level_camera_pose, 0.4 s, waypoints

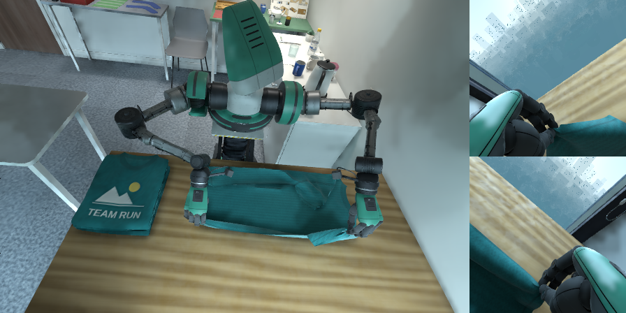R -47 758 330, -1 99 -12, -1 -12 -99, 0, tips 17 47 121, 22 58 126, 5 55 124, -12 50 122, -28 52 110. L 454 651 270, 1 99 -13, -4 13 99, 0, tips 16 -48 121, 24 -56 126, 4 -54 125, -13 -50 122, -28 -52 109. Base. Camera 829, 8 76 64, 99 -10 0
R488690332499599488499488401000t500500500i500500500m500500500r500500500l500500500 L613663317501599487496513599000t500500500i500500500m500500500r500500500l500500500 B500500500

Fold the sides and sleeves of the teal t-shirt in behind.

R488690327499599488499488401000t502519490i498482493m500493497 L614663318t503481490i497517492m501507497 B479500500
